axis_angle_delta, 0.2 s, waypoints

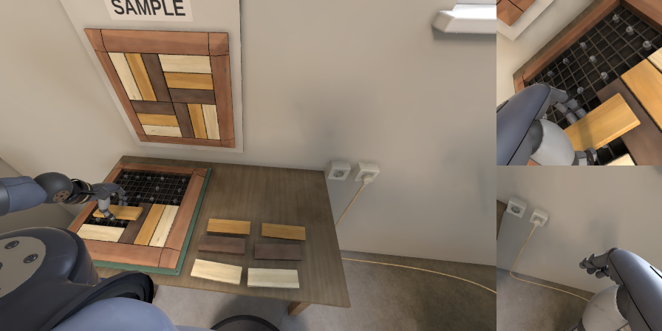R 381 -360 386, 0 0 -100, 100 0 0, 96, tips 15 -12 123, 21 106 124, 4 106 125, -13 107 122, -28 104 102. L 265 568 69, -16 -6 -99, -94 -31 17, 41, tips 15 -19 124, 23 -75 125, 6 -75 125, -10 -43 56, -22 -42 51. Base. Head 24 47. Camera 123 32 655, 62 28 -73, 41 -91 0

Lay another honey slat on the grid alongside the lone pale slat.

right position: 0.0 0.0 0.0
left position: -2.1 2.6 0.0; rotation: 0.02 0.90 -0.44 1.1; gripper: 2.6; thumb: 0.2 -2.8 -0.8; index: -0.1 1.5 -0.4; middle: 0.0 1.4 -0.4; ring: 0.0 0.1 0.0; little: 0.1 0.1 0.1
base: 0.0 0.0 0.0
